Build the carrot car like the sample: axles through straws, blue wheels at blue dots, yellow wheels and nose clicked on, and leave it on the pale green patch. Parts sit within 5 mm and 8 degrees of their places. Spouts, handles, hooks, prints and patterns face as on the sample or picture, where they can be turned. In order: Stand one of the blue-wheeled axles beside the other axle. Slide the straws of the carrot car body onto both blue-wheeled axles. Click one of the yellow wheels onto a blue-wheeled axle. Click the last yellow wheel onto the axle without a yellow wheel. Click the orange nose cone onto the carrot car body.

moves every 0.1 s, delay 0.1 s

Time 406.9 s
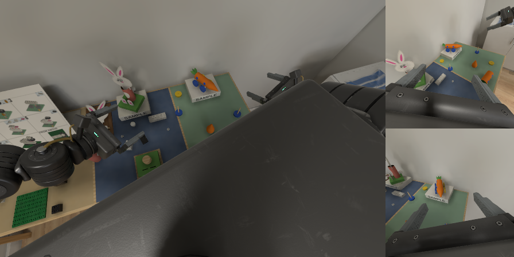C565 R563629360449541575574478563110e599627253 L443612309548547574570531435110e358599228 E468565

hold
B500500497
B501500488
B503500474
R501500500 B504500461
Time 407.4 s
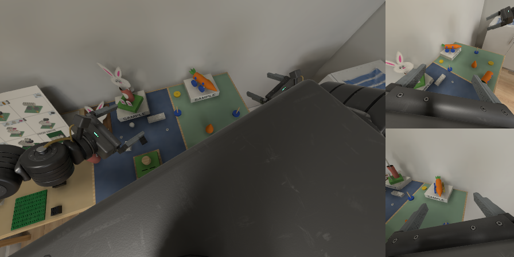C564 R563628360449541575574478563110e599627254 L443612309548547574570531435110e358599226 E468565

L501500502 B505500450
R502500500 B506500441
B507500432
L501500500 B507499426
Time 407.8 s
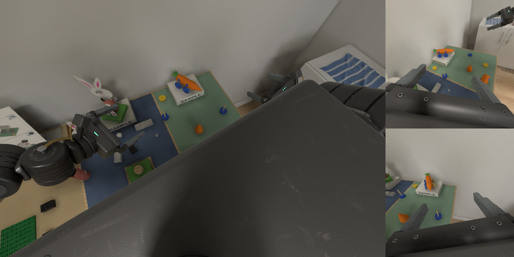C565 R563628360449541575574478563110e599627255 L443611309548547574570531435110e358599224 E468565

B507499422
B508499420
B508499421
B508499425
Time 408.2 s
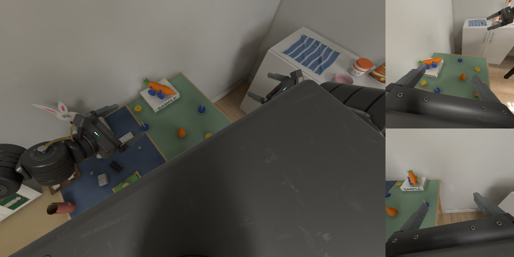C564 R563628360449541575574478563110e599626256 L444611309548547574570531435110e358599224 E468565

B507499430
R500500499 B507500435
B505500445
B504500454
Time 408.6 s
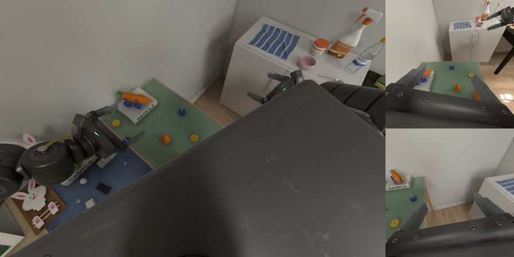C565 R563629360449541575574478563110e599626255 L444612309548547574570531435110e358599225 E468565

R499500500 L499500499 B503500465
B503500478
B501500491
R498499501 L498500499
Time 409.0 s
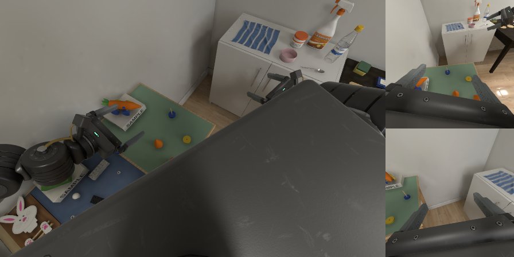C565 R563629360449541575574478563110e599627253 L443612309548547574570531435110e358599227 E468565

hold
hold
hold
hold
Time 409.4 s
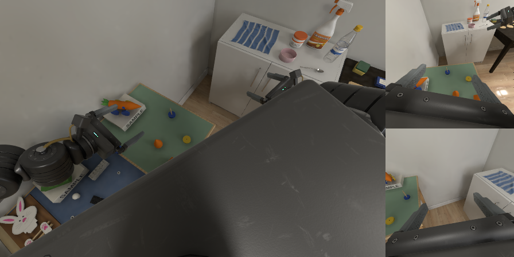C564 R563628360449541575574478563110e599627254 L443612309548547574570531435110e358599228 E468565

E502500
E519496
E548490
E581484
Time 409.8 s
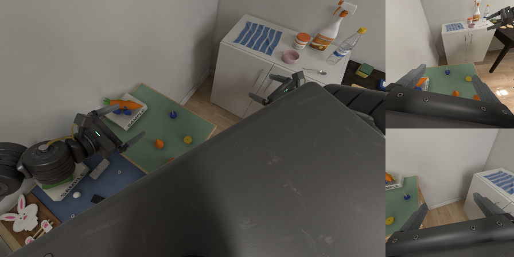C564 R567629357451541577577478560110e600627250 L446612310550547572568531433110e357599232 E470564

E602480
E603479
E583483
hold
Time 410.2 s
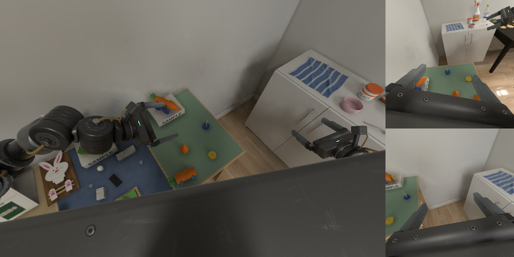C560 R609630318485541590594478526110e597628206 L479613322574547547536531412110e367601284 E493560

hold
hold
hold
hold
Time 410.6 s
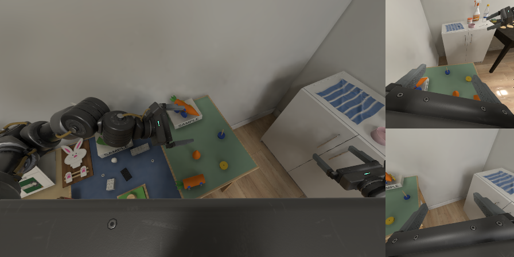C558 R619630303496541591596478514110e593628193 L490613323580547538525531408110e374601299 E500558

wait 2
L493510504494496502460
L485522508488491504460
L476536513481484507460
L470546516477479509460
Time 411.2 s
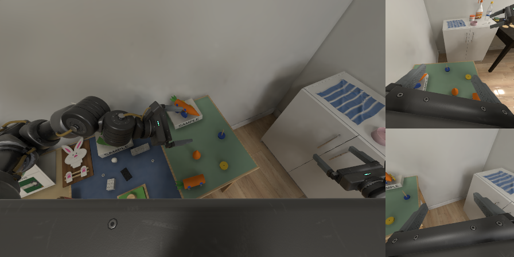C558 R619630303496541591596478514110e593628193 L488617324577552538529525408109e373600299 E500558

L466551519475475510460
L464553519476473510460
L464552518478471511500
L464551518480470511500
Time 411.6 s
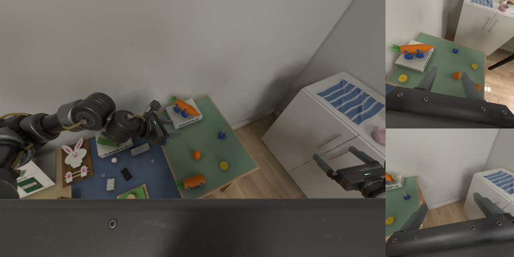C558 R619630303496541591596478514110e593628193 L475636331557572539555501417051e374596302 E500558

L464551518481468511500
L464551517483468511500e519495517
L464550517486468511500e521492519
L467548516489469511500e522490520
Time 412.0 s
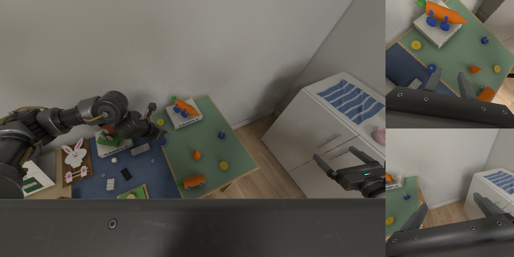C558 R619630303496541591596478514110e593628193 L461656338529589536585493447040e380595308 E500558

L476540514493477508500e520497513
L486530510496486505500
L494517505
L498506501
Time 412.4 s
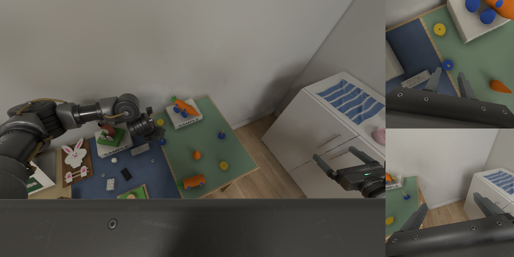C558 R619630303496541591596478514110e593628193 L451672343508595532597499477040e386593312 E500558

hold
hold
hold
hold
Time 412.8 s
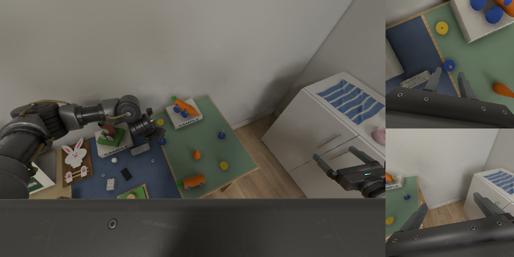C558 R619630303496541591596478514110e593628193 L451674344507595531598500479040e387594312 E500558

hold
L502511504500500501500
L503522507
L503528509
L502526509
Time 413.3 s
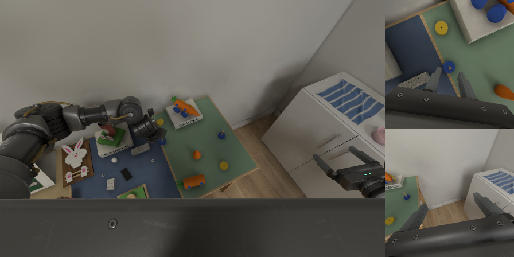C558 R619630303496541591596478514110e593628193 L452678345506595531598500478040e388596312 E500558

L501519506
L501513503
L501505502
hold
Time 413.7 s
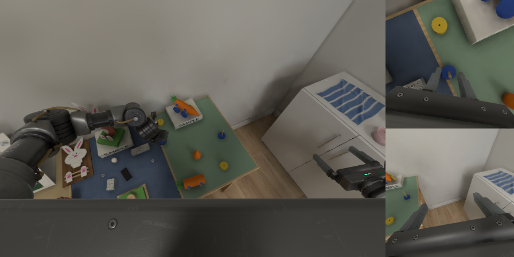C558 R619630303496541591596478514110e593628193 L452686348506595531598501479040e390600311 E500558

hold
L500500500500499500460
hold
hold
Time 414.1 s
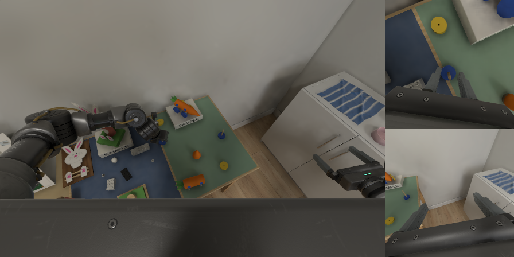C558 R619630303496541591596478514110e593628193 L453686348506595531598501479040e390600311 E500558

hold
hold
hold
L501498500500501500500
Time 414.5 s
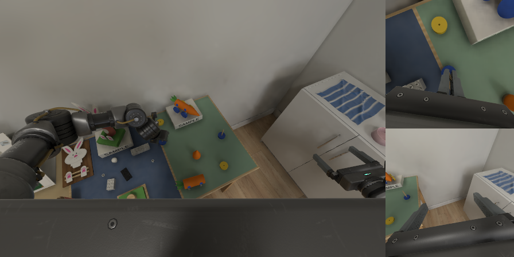C558 R619630303496541591596478514110e593628193 L453686348506595531598501479005e391600311 E500558

L506492500500502500500
L515486499500503500500
L533488499499506500500
L548493499499510500500
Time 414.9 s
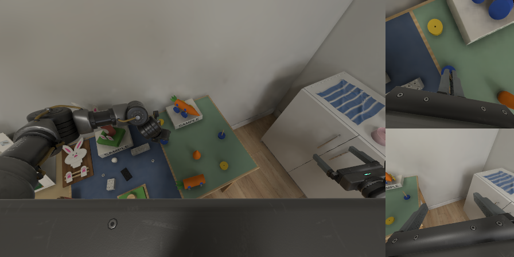C558 R619630303496541591596478514110e593628193 L456683348507595531597500476005e392599312 E500558

L558498499499512500500
L558499498500512500500
L559499498500512500500
L559498498500512500500
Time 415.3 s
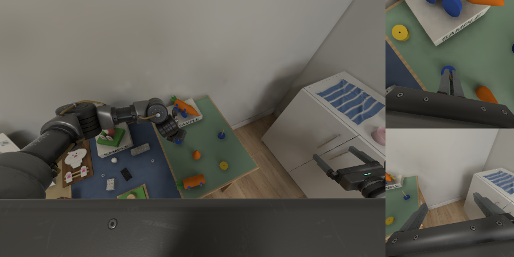C558 R618630303496541591596478514110e593628193 L478682347512595529592500462005e408600317 E500558

L559498499500512500500
L560499499500512500500
L559499498500512500500
L558499498500512499500
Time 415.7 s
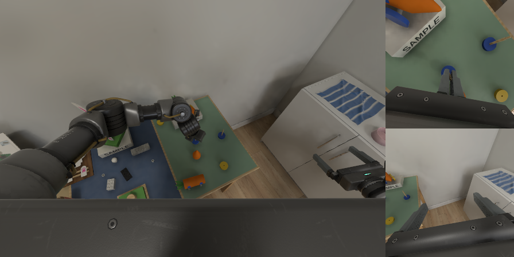C558 R619630303496541591596478514110e593628193 L502682347516595526585500447005e428600320 E500558

L556499498501512499500
L553500498501511499500
L540505499501508499500
L523509500501505500500
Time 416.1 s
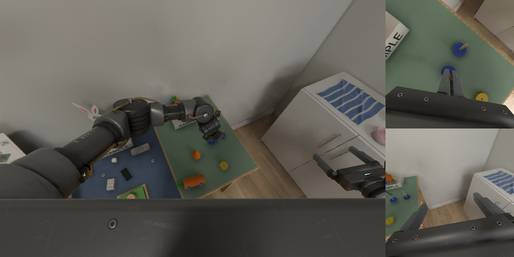C558 R619630303496541591596478514110e593628193 L523682346520595524575500434005e448598319 E500558

L509509500
L502506500
L499503499
L499502499
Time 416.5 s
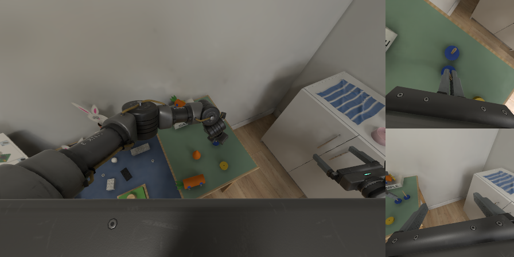C558 R619630303496541591596478514110e593628193 L527685346521595524574501432005e455598317 E500558

hold
hold
hold
hold
L499500501499500499500
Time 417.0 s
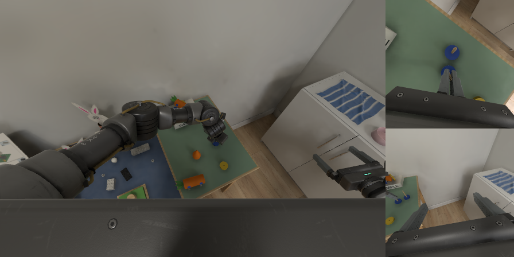C558 R619630303496541591596478514110e593628193 L527685345521595524574501432005e455599317 E500558

L499501501
L499502501500500499500
L500502500500500499525
hold
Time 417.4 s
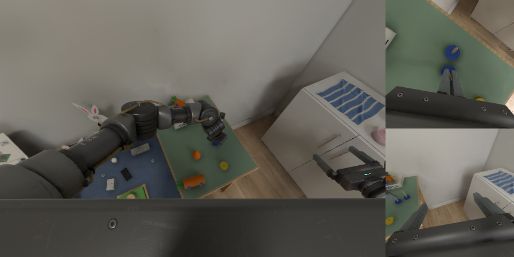C558 R619630303496541591596478514110e593628193 L527686346522595523573499432005e454599317 E500558

L500501500500500500500
hold
hold
hold
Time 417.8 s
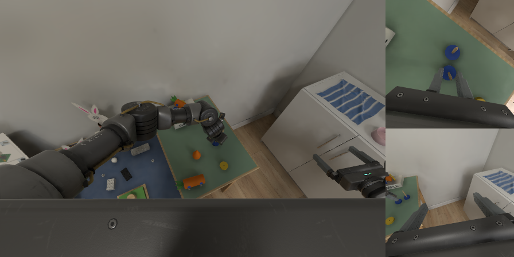C558 R619630303496541591596478514110e593628193 L527686346522595523574499432030e454599317 E500558

R498500501500500501460 L499498499
R488501506500499506460 L498489498
R475502512501498512460 L495479497500499500534
R461503519501496519469 L490469498500495500500
R450504524500495525500 L482467502499491501500
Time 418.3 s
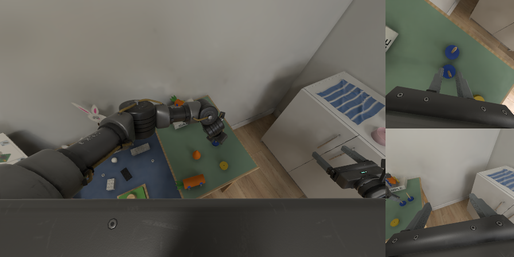C558 R614631305492541591598485515084e593629195 L526682345522595523574499432030e452598318 E500558

R444504526498494528500 L470476509498486501500
R443505527497494529500e491516528 L458490516498482501500
R443505527496494529500e488517531 L450498520498481501500
R442504527495493529500e487516533 L447500521499481501500
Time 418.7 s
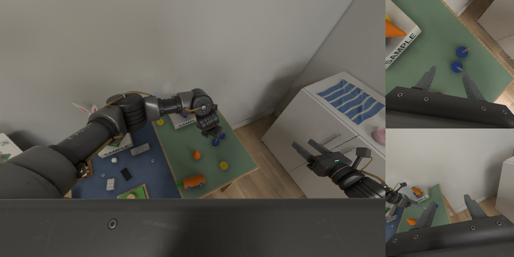C558 R594633315472535589595521522068e591635204 L515673348517595525584499446064e443595322 E500558

R441504526494492528500e488514534 L446501521499481501500
R442503525492491527500e495510530 L447501521499480501500
R442502522490491526500e500507527 L448500521500480501500
R441500518489490526500 L447500522500480502500
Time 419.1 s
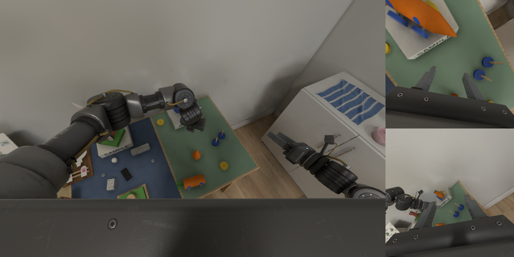C558 R571634326451527583578556528068e586640216 L495673356510596527595499470064e430595323 E500558

R439496513488489524500 L447500521501481501500
R438491508488487522500 L447500521501481501500
R437488504487486520500e499503529 L447501521502481501500
R438487501487486518500e498502529 L448501521502481501500
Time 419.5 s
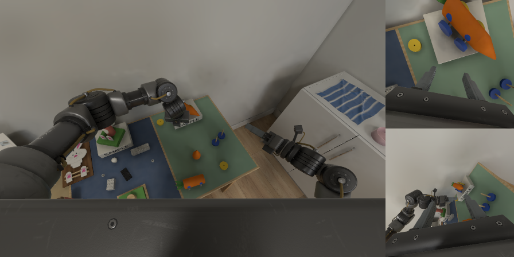C558 R548633332432519571550582526068e584643228 L474673365501596529600500496064e418595322 E500558

R439486499486486517500e495502531 L448501520502481500500
R439485498485485516500e496501534 L451503519503480500500
R439486498484485515500e493500537 L461514516503481500500
R440486497484484513500e488500539 L474524511503483500500
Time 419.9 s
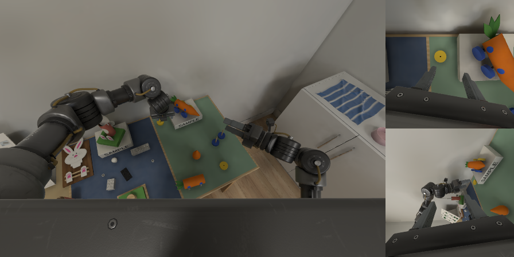C558 R523628332416512553524596516068e582644240 L454674373492595531597501522064e408594321 E500558

R440487494482484512500e489498541 L485528507502488500500
R441488490481483509500e488496541 L493525506502494500500
R442490482479482506500e490493541 L498515504
R444491475478480503500e491491541
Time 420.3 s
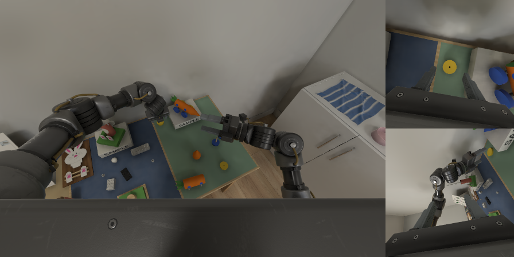C558 R499622330405507531506600496068e578643256 L447683377487594532592500539064e408598319 E500558

R446494468477479499500e496487543
R448496464477479496500e494485545
R450498461476480493500e489483546
R452500461476481490500e484481546
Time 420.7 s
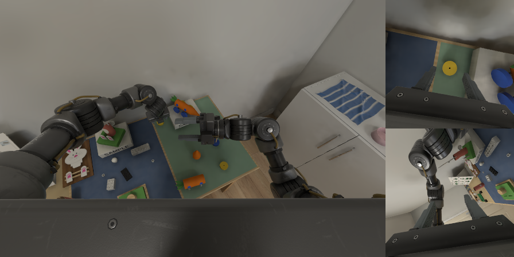C558 R477620319401511501510594468068e575639272 L447685377487594532592499539064e409599319 E500558

R457506459475481485500e482476549
R464512458476482480500e483470551
R476520460477485475500e486466550
R486526462478487471500e486462548
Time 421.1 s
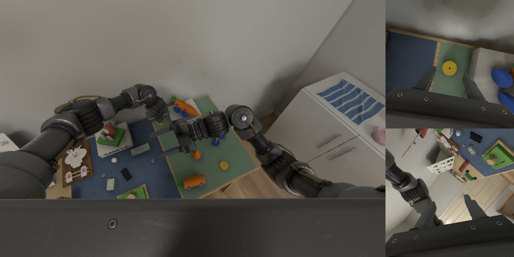C558 R460622303407524471537575445068e569630291 L447685377487594533592499539064e409598319 E500558

R495532465481490468500e486461545
R502535469484493466500e483460541
R508537474487497464500e481458538
R514537481489499463500e478456534
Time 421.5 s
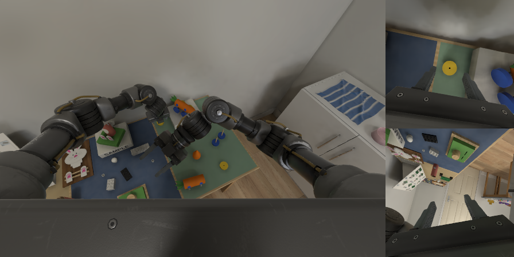C558 R456633289428547449569536437068e563615308 L447685377487594532592499539064e409598319 E500558

R522538489492502462500e476458529
R528538498494504462500e476459524
R536538507497507462500e479458522
R541537515501509463500e481459519
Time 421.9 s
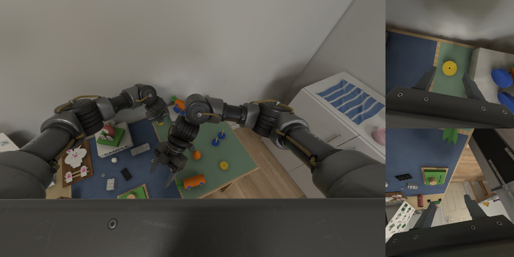C558 R464648284457570442574490433068e554599320 L447685377487594533592499539064e409598319 E500558

R544537519504511464500e482465514
R545536521507512465500e478467510
R544536521509513466500e475475505
R541535519510513469500e473480502
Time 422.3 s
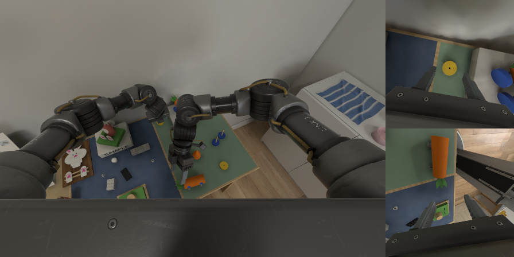C558 R481663290488585449551461423068e547585326 L447685377487594533592499539064e409598319 E500558

R532532511509510477500e478493498
R521526505506506486500
R510515499503502494500
hold
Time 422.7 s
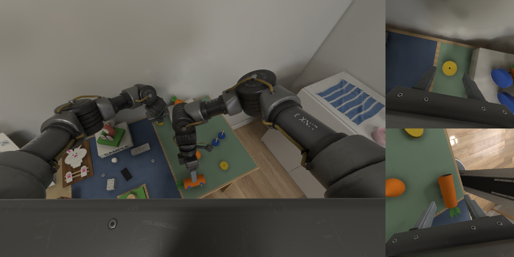C558 R494676296510590458526457413068e539582326 L447685377487594533592499539064e409598319 E500558

R500500499
hold
hold
R500500500
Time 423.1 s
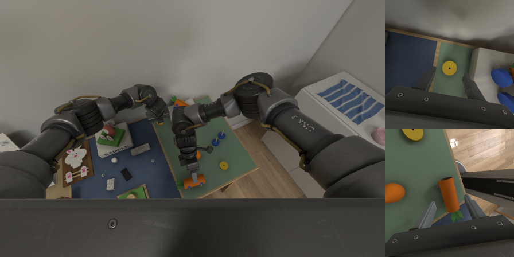C558 R494678295512591459525458413068e538583325 L447685377487594532592499539064e409599319 E500558

hold
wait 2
R500510495 L499509502500499501500
R501520491 L498517505
R502525488 L498520506
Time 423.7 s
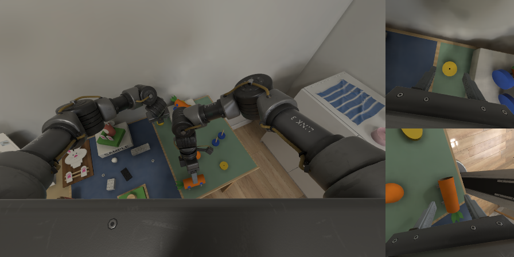C558 R494680294512591459525458413068e538583325 L446687378486594532592500539064e410599319 E500558

R502522490 L498517506
R502516492 L499513504
R502511495500500500471 L499509502500500500468
R501505497 L499504501
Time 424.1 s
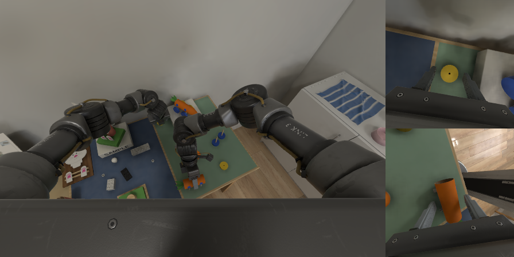C558 R495688291512591459525457413068e537590322 L446693380486594532592500540064e414601318 E500558

R500502499
hold
hold
hold
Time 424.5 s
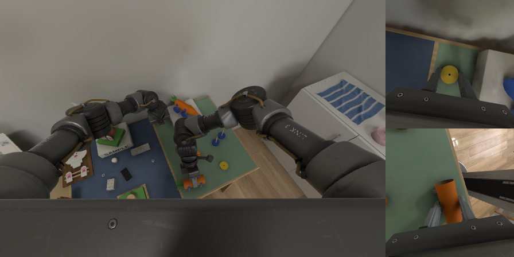C558 R495689290512590459525457413041e537591321 L446694380486594532592500540040e414601318 E500558

R500498500 L500498500
R501490502501500502500 L502488500500502500500
R504481506503499504500 L505476499499505500500
R512477518509497511500 L510463498498511500500
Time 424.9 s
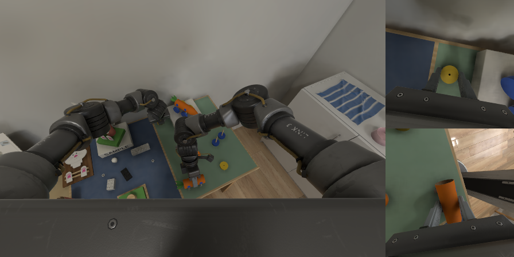C558 R496686291510591460525459413040e538590322 L446691380486594532592500538040e414601318 E500558

R521477529515494518500 L516456497497516500500
R528479539520493523500e577474514 L519452497496520500500
R530481541523492524500 L521453497496521500500
R530482542524491523500 L521456497497521500500
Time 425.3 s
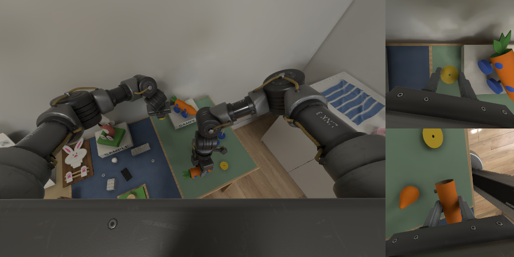C558 R504678302490598480539486409040e559582328 L452675379493595531599501517040e409593321 E500558

R529482543526491522500 L523460495497521500500
R529482543527492521500 L533474493497521499500
R530481542528492520500 L545489491498521499500
R532482542529493519500e583510450 L552499490499521499500
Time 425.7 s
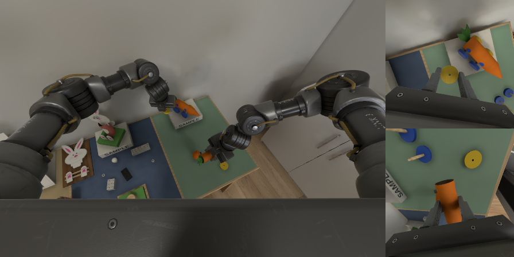C558 R515671319462592512547530417040e593578322 L463662377503596528599501488040e410585325 E500558

R532483543529494518500 L552500491500521499500
R533488545531495517500 L551500491500521499500
R532492544532495515500 L550500490500521499500
R528501538532496514500 L550501490501521498500
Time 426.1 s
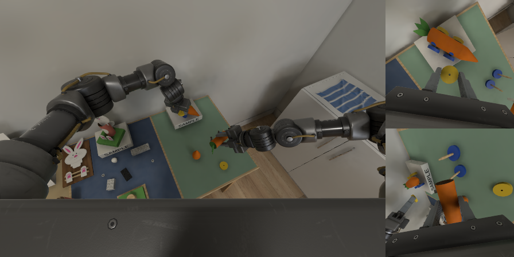C558 R527665336441570540542569441040e621582302 L483662373511596526592500461040e420584327 E500558

R523507531530498512500 L550502491501521498500
R514514518522499509500 L550507491502521498500
R505516507513499505500 L549511491502521498500
R498513500 L546515490502520498500
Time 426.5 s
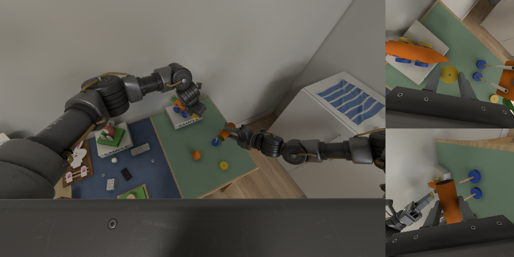C558 R536667346432545559533589470040e627593289 L502664369520595523577499436040e433584327 E500558

R497508499502500501500 L543516491503519498500
R498503500 L536514493503516498500
L527511495503512498500
L515505497
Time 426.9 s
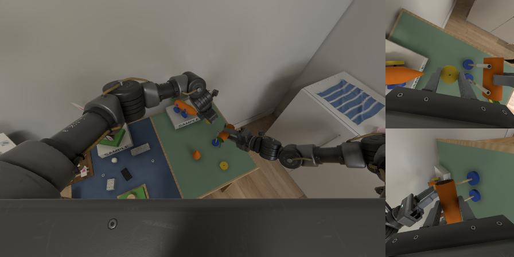C558 R535670346432542560532591473040e625598288 L518669366528594520559500420040e446586325 E500558

hold
L500500500500501500500
L499500500
hold
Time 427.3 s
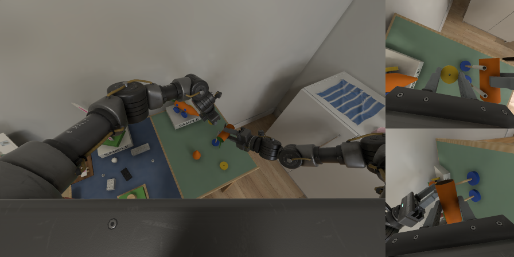C558 R535670346432542560532591472040e625598288 L521671365529594520556500417040e449587324 E500558

hold
hold
hold
R499501500
R499502500499500499500
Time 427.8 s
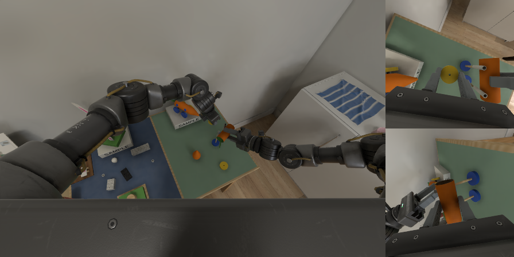C558 R535670346432542560532591472040e625598288 L521670365529594520556500417040e449587324 E500558

R499503499
R500504500499500499500
R500506499e497501504
R500506500
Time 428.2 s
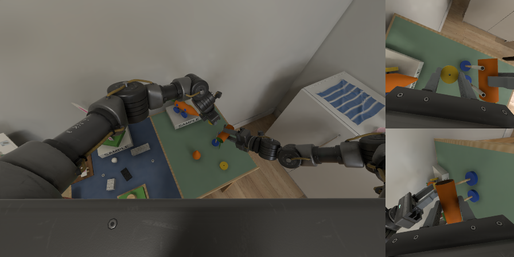C558 R535672346432544559533590471040e625598288 L521670365529594520556500417040e449587324 E500558

R499506500
R500504500
R500503499
R501502499
